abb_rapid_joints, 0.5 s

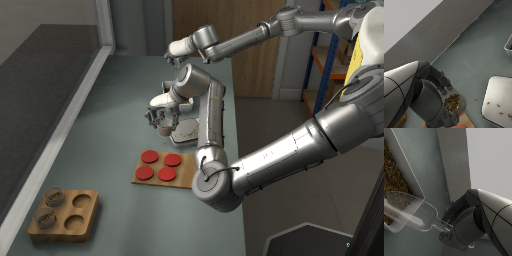R joints 52 54 -65 91 16 -59 26, 788 -354 133, 32 -59 -74, 89 46 1, 15, tips 16 35 134, 26 66 135, 7 66 135, -11 47 60. L joints 45 27 -50 108 19 -95 67, 654 67 121, 0 -1 -100, -100 -3 0, 45, tips 13 -18 134, 26 -80 136, 7 -80 136, -11 -47 60. Torso joints 726. Base. Camera 210 951 863, 29 -74 -61, -93 -36 0
T_ROB_R: MoveAbsJ [51.7,53.7,-64.6,91.4,16.3,-59.2,26.5], vmax, fine, tool0;
T_ROB_R: g_MoveTo 14.8;
T_ROB_R: Set_thumb [16.0,35.0,133.9];
T_ROB_R: Set_index [26.2,65.9,135.0];
T_ROB_R: Set_middle [7.0,66.0,134.9];
T_ROB_R: Set_ring [-11.2,46.5,60.3];
T_ROB_L: MoveAbsJ [45.0,26.6,-50.4,108.2,19.3,-94.5,66.6], vmax, fine, tool0;
T_ROB_L: g_MoveTo 45.4;
T_ROB_L: Set_thumb [13.3,-18.2,134.1];
T_ROB_L: Set_index [26.3,-80.0,135.6];
T_ROB_L: Set_middle [7.2,-79.6,135.6];
T_ROB_L: Set_ring [-10.8,-46.6,60.3];
Set_torso [725.7];
Set_base [0.0,0.0,0.0];

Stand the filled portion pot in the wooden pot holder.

T_ROB_R: MoveAbsJ [51.0,54.1,-61.2,89.0,35.9,-51.3,23.6], vmax, fine, tool0;
T_ROB_R: g_MoveTo 0.4;
T_ROB_R: Set_thumb [14.0,57.9,125.2];
T_ROB_R: Set_index [23.8,53.7,130.5];
T_ROB_R: Set_middle [5.9,55.6,130.0];
T_ROB_R: Set_ring [-11.2,45.7,60.8];
T_ROB_L: MoveAbsJ [41.0,33.5,-42.7,106.3,18.0,-96.9,70.8], vmax, fine, tool0;
T_ROB_L: g_MoveTo 31.0;
T_ROB_L: Set_thumb [14.3,-33.3,132.0];
T_ROB_L: Set_index [25.3,-72.3,134.5];
T_ROB_L: Set_middle [6.6,-72.4,133.2];
T_ROB_L: Set_ring [-10.8,-46.7,60.3];
Set_base [0.0,-0.1,0.0];
